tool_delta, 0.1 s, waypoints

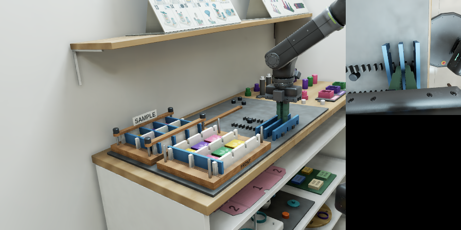R 354 376 1027, 0 100 0, 72 0 -69, 7. Base. Camera 414, -3 30 95, 100 9 0

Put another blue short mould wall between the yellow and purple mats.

R500500490500500500493 B500500500
